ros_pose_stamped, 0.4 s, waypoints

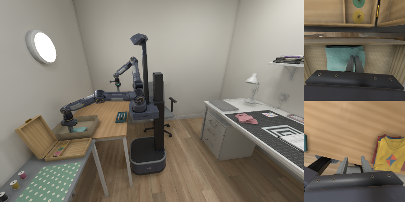R 345 -411 983, 0 0 -100, 34 -94 0, 40. L 700 282 835, 10 0 -100, 99 -7 10, 5. Base. Camera 61 1265 1490, -11 -92 -39, -99 13 -3
right_pose: {position: {x: 0.3453, y: -0.4106, z: 0.9832}, orientation: {x: -0.985, y: -0.173, z: -0.001, w: 0.001}}
right_gripper: {position: 0.0396}
left_pose: {position: {x: 0.7000, y: 0.2824, z: 0.8346}, orientation: {x: 0.732, y: 0.680, z: 0.037, w: 0.032}}
left_gripper: {position: 0.0049}
base: {forward: 0.0000, left: 0.0000, turn_left: 0.000}

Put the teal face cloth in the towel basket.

right_pose: {position: {x: 0.3453, y: -0.4107, z: 0.9831}, orientation: {x: -0.985, y: -0.173, z: -0.001, w: 0.001}}
left_pose: {position: {x: 0.7079, y: 0.2727, z: 0.8300}, orientation: {x: 0.752, y: 0.655, z: 0.051, w: 0.048}}
left_gripper: {position: 0.0067}
